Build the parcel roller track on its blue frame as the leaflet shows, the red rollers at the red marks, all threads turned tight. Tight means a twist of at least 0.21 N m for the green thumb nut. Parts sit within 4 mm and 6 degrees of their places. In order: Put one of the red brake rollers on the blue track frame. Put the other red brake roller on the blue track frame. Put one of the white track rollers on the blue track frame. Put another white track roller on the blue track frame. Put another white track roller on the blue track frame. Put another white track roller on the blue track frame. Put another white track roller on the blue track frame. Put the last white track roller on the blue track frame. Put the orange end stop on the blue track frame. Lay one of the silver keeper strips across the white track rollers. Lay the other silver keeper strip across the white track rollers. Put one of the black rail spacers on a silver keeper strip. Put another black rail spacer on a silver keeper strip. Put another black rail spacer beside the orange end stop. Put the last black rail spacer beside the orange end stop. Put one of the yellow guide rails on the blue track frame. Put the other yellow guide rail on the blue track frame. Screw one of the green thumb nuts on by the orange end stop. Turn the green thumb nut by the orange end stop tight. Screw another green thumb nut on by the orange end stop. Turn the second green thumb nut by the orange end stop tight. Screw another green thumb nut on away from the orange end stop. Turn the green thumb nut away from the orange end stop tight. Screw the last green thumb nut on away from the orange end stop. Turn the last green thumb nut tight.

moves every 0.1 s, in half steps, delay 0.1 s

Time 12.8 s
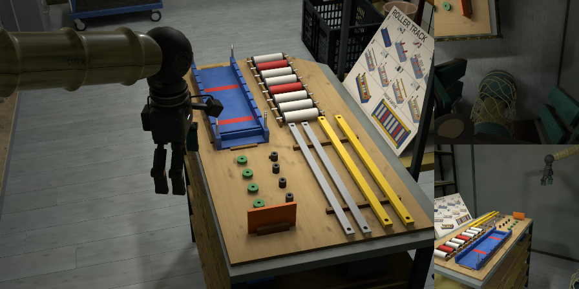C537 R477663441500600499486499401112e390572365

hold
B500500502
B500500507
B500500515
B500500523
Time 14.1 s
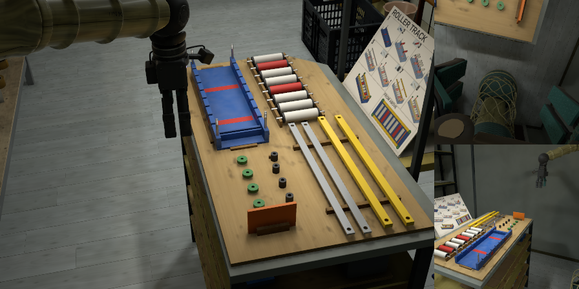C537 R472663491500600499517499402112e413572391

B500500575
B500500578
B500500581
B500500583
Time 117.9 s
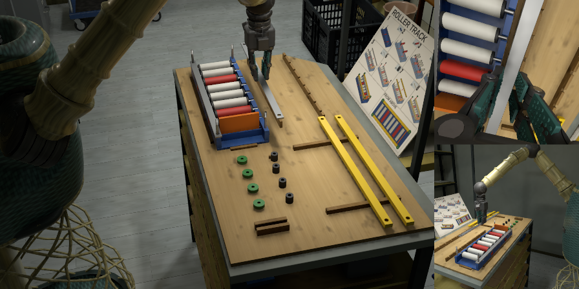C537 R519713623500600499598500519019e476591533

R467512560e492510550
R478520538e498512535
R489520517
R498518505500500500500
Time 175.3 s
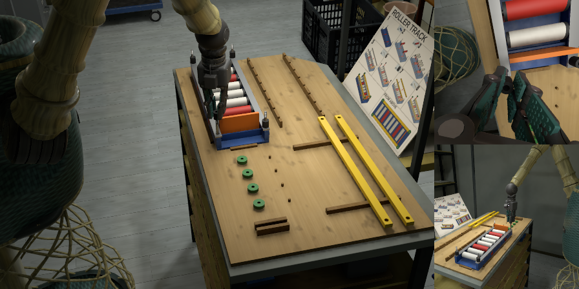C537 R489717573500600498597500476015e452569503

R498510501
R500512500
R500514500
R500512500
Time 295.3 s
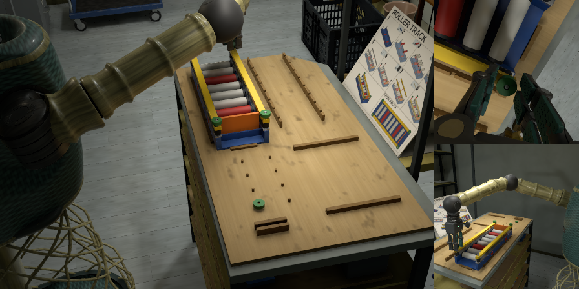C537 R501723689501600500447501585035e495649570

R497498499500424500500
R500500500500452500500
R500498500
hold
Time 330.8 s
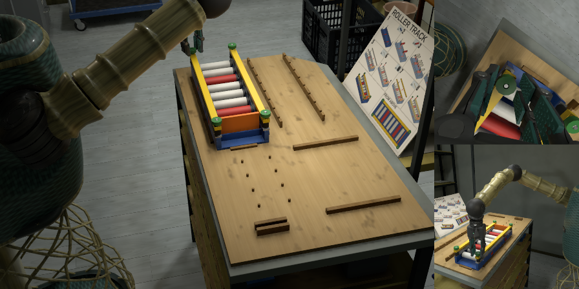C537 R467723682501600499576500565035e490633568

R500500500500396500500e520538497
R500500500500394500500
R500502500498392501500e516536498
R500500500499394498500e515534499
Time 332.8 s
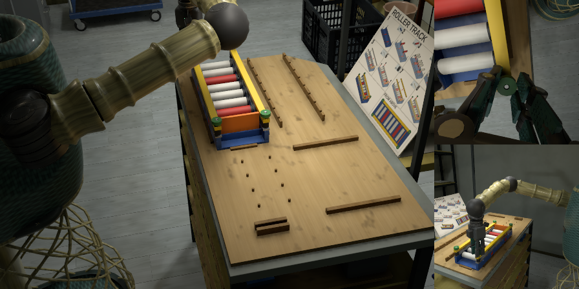C537 R466723682500600500403500523025e498651567

R502500499499570498500e494486502
R502500499500592500500
R502500499500602500500e490472502
R502500499499606498500e488470502
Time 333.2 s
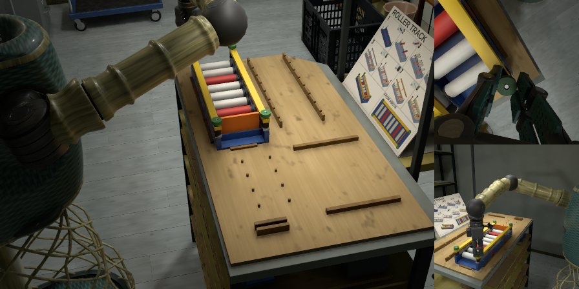C537 R466723682500600500427501569025e497648567

R502500499499608498500
R502500499500608500500e488470502
R502500499500606500500
R502500499500608500500e484468504
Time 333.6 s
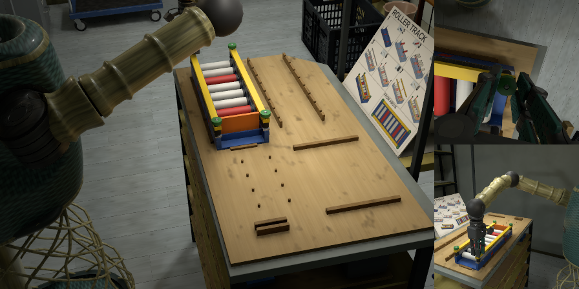C537 R466723682500600499508501600025e494640568

R502500499499608498500
R502500499499608498500e481466505
R502500499500608500500
R502500499500606500500e479462506
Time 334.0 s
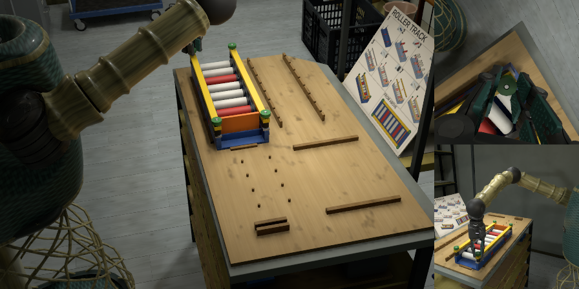C537 R466723682500600499577500563025e490633569

R502500499499606498500
R502500499499608498500e471460509
R502500499499606498500
R502500499500606500500e468458510
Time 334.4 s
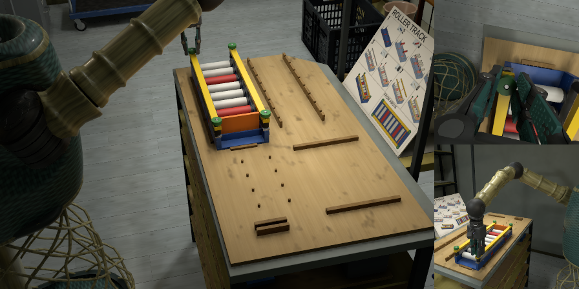C537 R466723682500600499600500499025e486626570

R500500500500608500500e464458512
R500500500499606498500
R500500500499606498500e456458515
R500500500499606498500
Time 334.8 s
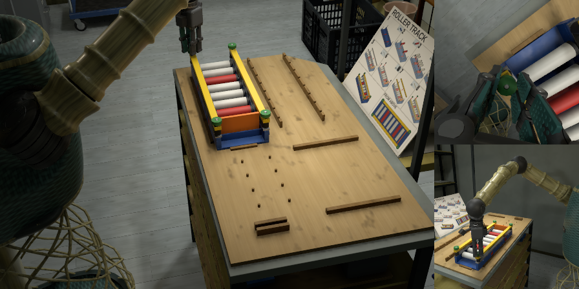C537 R466723682500600499562499421025e476615573

R500500500500606500500e451458517
R500500500500606500500
R500502500499606498500e446460521
R500502500499606498500
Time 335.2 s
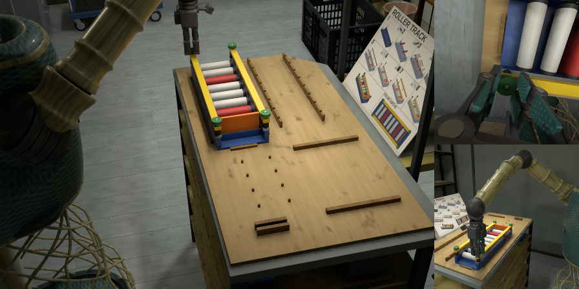C537 R466723682500600499488499401025e465607577

R500502500499604498500e438466524
R500502500499590498500
R500502500499574498510
R500502500499542498500
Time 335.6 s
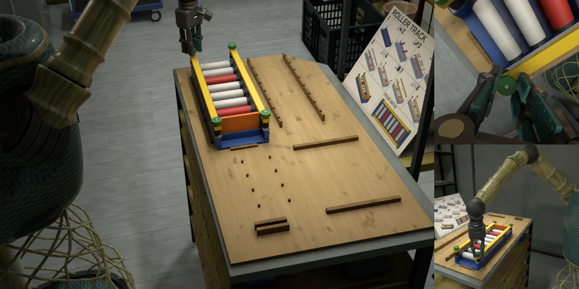C537 R466723682500600499428500431028e454600581

R500500500499514498500
hold
R500498500500494500500
R498500501500466500500e528512489
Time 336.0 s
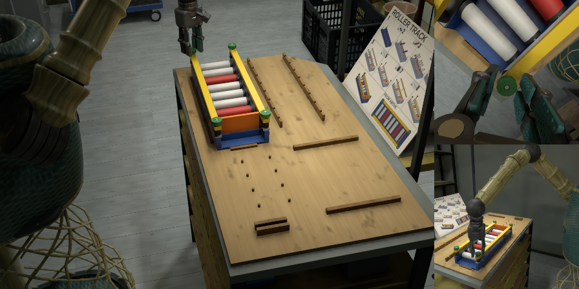C537 R466723682501600499425500434035e452600582

R500500500500434500500
R502500499500412500500e556528478
R500500500500400500500
R498500501500396500500e560538479
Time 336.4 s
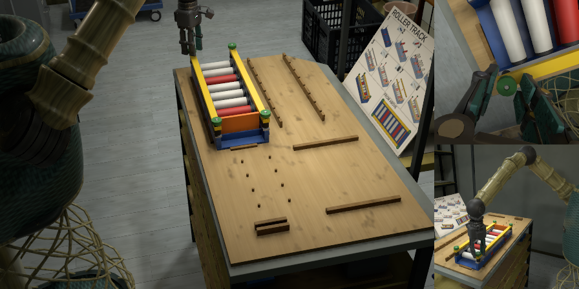C537 R466723682501600500476500403035e463605577

R500498500498394501500
R502500499498394501500e555542481
R500500500500394500500
R500500500500394500500e547542484
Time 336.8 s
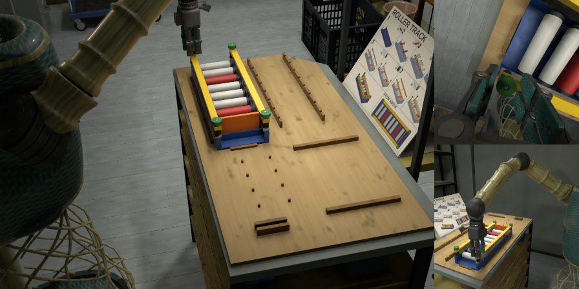C537 R466723682501600499543499410035e472612574

R498500501500394500500
R500500500500396500500e540544487
R499500498500394500500
R499500498498394501500e535544491
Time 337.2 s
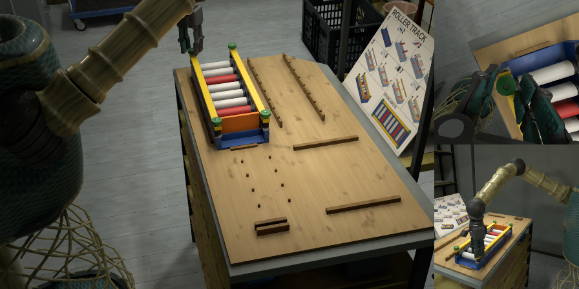C537 R466723682501600499595499468035e481621571

R498500501498394501500
R501502502500394500500e529542491
R500500500500394500500
R499500498500394500500e523540493
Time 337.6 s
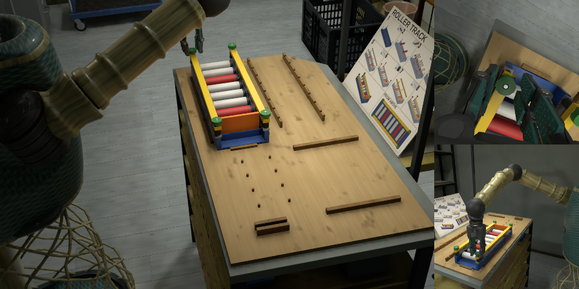C537 R466723682501600499584500555035e489632569

R500498500500396500500
R500500500500396500500e520538497
R500500500500394500500
R500502500500394500500e516536498
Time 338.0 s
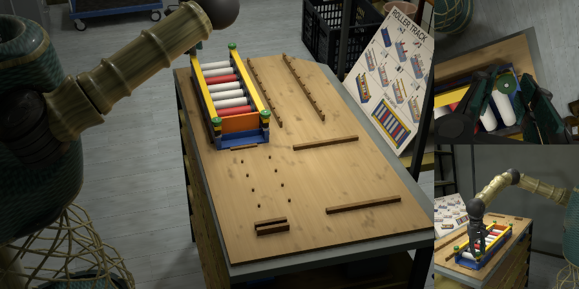C537 R466723682500600499530501595035e493638568

R500500500500394500500
R498500501500394500500e513532499
R500498500500394500500e513532499
R500500500500394500500e511530500
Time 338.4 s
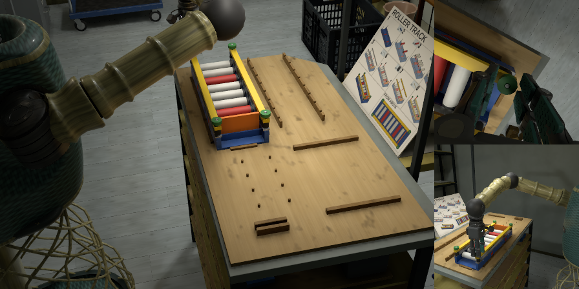C537 R466723682501600499444501583035e497646567

R500500500500396500500e508524499
R499502498499410498500e508526499
R500500500500428500500
R500500500500458500500
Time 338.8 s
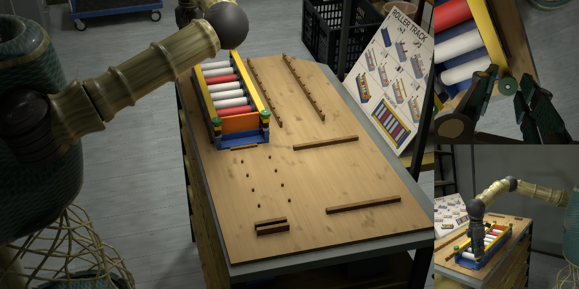C537 R466723682501600499407501535035e498651567

hold
R498500501500498500500
R498500501500500500464
R500500500
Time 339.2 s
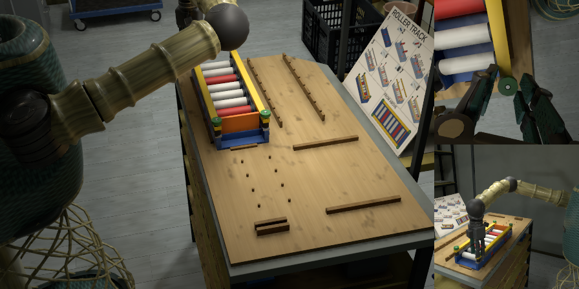C537 R466723682501600499403501524033e498652567

hold
hold
hold
hold
R502498499500534500500
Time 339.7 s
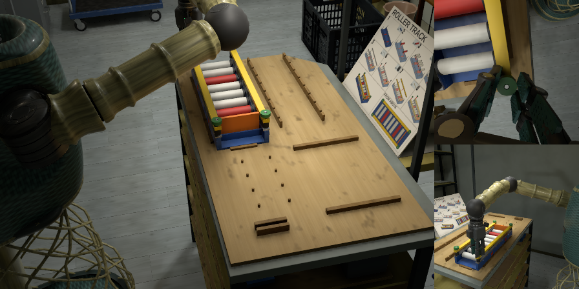C537 R466723682501600499403501524026e498652567

R502498499500570500500e496484500
R502498499500592500500
R502498499500602500500e492476501
R502498499500606500500e492476501
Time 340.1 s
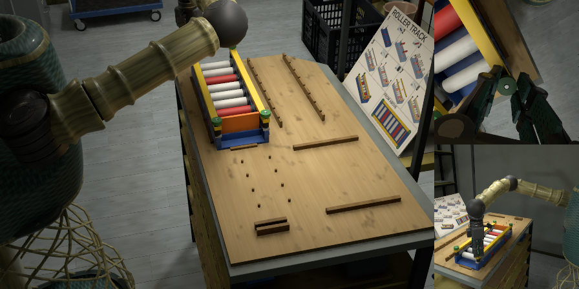C537 R466723682500600499428501569026e497647567

R502498499500606500500
R502498499500606500500e488470502
R502498499499608498500
R502498499499608498500e484468504
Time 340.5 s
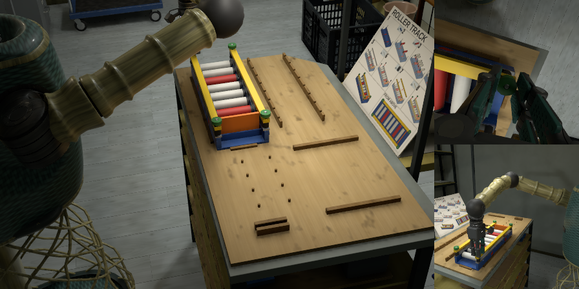C537 R466723682500600499498501600026e494641568

R502498499499608498500
R502498499500606500500e482464505
R502498499500606500500e481464505
R502498499499606498500e477462507
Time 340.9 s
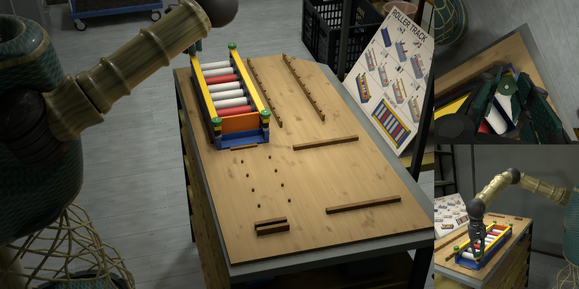C537 R466723682500600499563500578026e492636568

R502498499499606498500
R502498499500608500500e473458508
R502498499500608500500e471460509
R502498499500606500500e468460510
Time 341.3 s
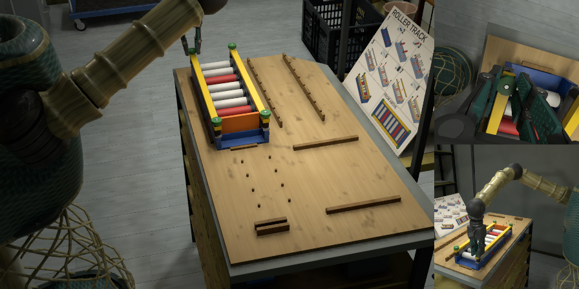C537 R466723682500600499600500500025e485625570

R500498500500606500500e466458511
R500498500499608498500
R500498500499608498500e458456514
R500498500500606500500
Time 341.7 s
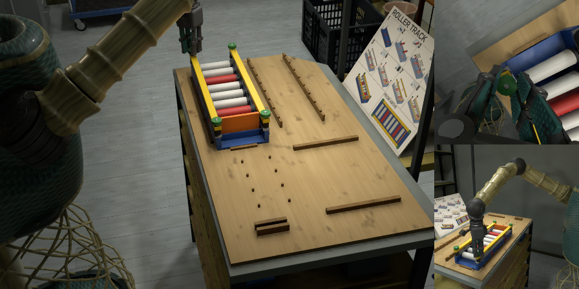C537 R466723682500600499569499428025e477616573

R500500500500604500500e453458516
R500500500499606498500
R500500500499606498500e443460520
R500500500499606498500
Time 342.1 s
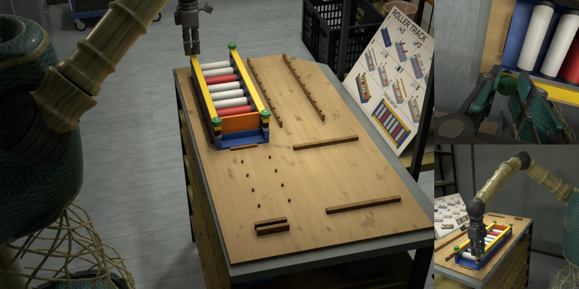C537 R466723682500600500497500400025e466607576

R500500500499604498500e442466522
R500500500499590498500
R500500500500572500510
R500500500499542498509
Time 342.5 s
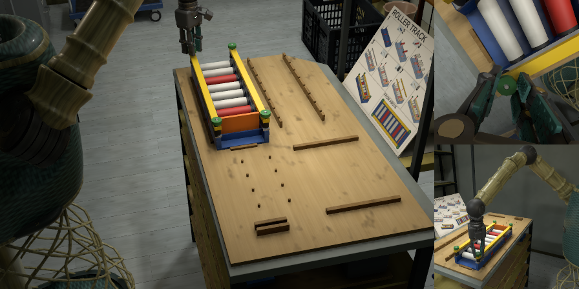C537 R466723682500600499432500426026e455601580

hold
hold
R500498500500494500500
R500498500500466500500
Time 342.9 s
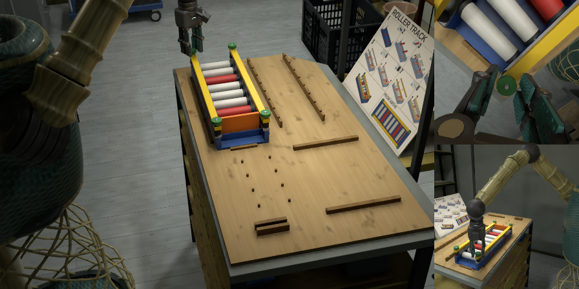C537 R466723682501600499424500435035e453600581

R500500500500434500500e545522483
R500500500500412500500
R502500499498400501500e562536478
R500500500498394501500
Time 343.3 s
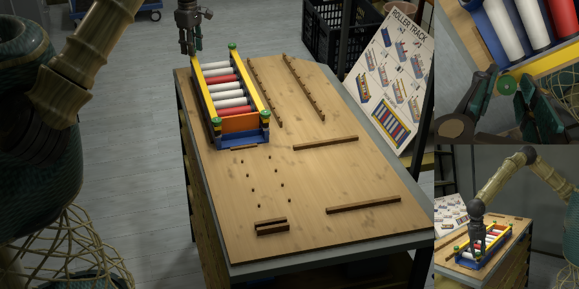C537 R466723682501600499467500406035e464606577

R500500500500394500500e557542480
R500500500500394500500
R499500498500394500500e549542483
R500500500498394501500
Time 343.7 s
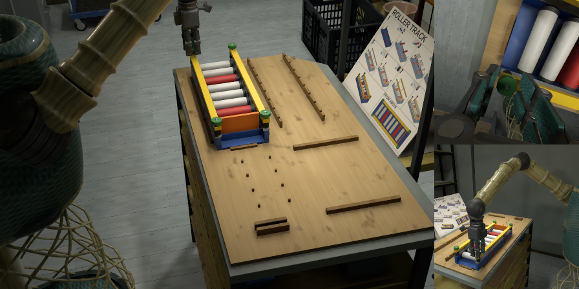C537 R466723682501600499535499406035e473613574

R500500500498394501500e544546487
R500500500500394500500
R500500500500394500500e536544488
R500498500500396500500
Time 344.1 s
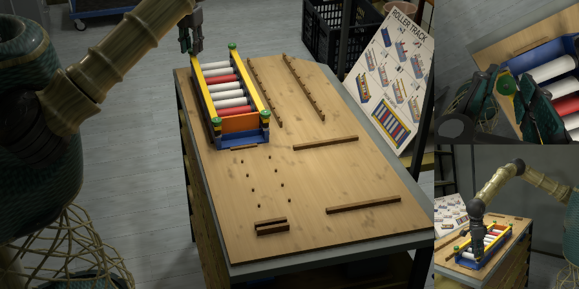C537 R467723682501600499595499468035e484624570

R498500501498394501500e529542493
R500500500498394501500
R500502500500394500500e525540492
R500500500500394500500
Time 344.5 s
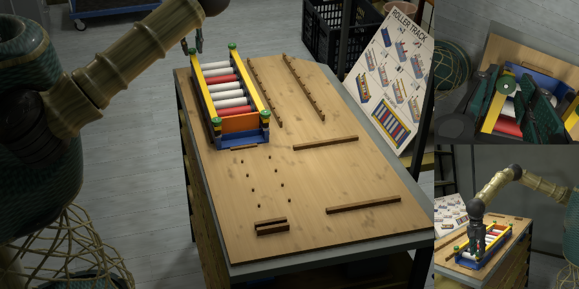C537 R467723682501600499589500546035e490633569

R499500498500394500500e521538494
R500500500500394500500
R500500500500394500500e518538497
R498498501500394500500
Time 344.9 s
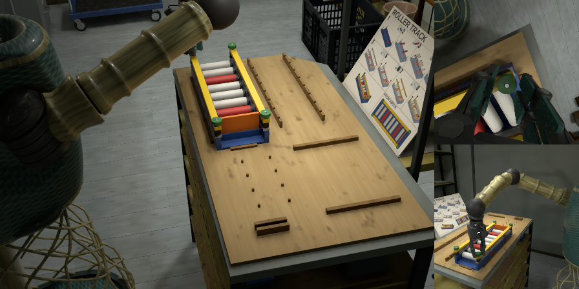C537 R467723682501600499539501592035e493638568

R498500501500394500500e513532499
R500500500500394500500e512530498
R499500498500394500500e512530498
R502500499500394500500e510528498
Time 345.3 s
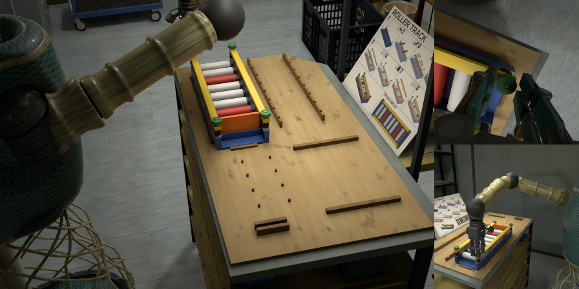C537 R466723682501600499462501592035e496645567

R500500500499398498500e509528501
R500502500499410498500
R500500500500426500500
R500500500498458501500e503512501
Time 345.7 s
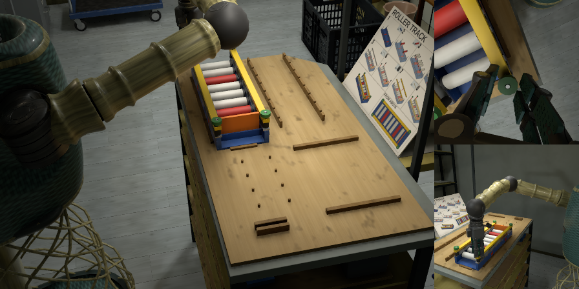C537 R467723682501600499406501535035e498651567

R498500501500486500500
R498500501500498500500
R500498500500500500465
hold
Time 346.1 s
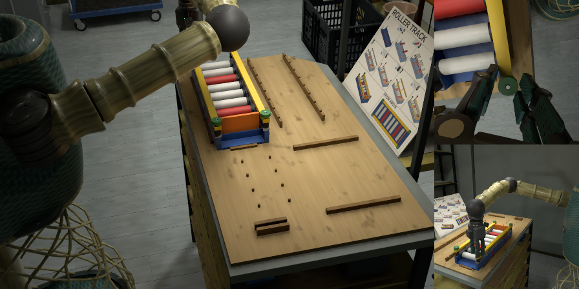C537 R466723682501600499403501523034e498652567

hold
R504500499500502500500
hold
hold
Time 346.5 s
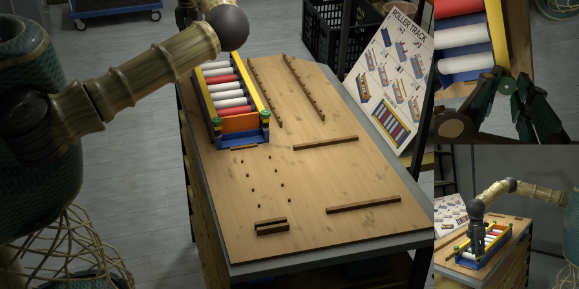C537 R466723682501600499403501524024e498652567

R502500499500534500500
R502500499500568500500e496484500
R502500499500590500500e495482498
R504500499500600500500e493478498
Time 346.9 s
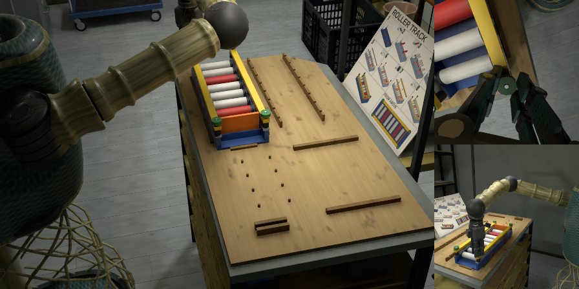C537 R466723682501600499415501553024e497649567

R504500499500604500500e491472499
R502500499500606500500e491472499
R502500499500604500500e491472499
R502500499502604499500e489470500
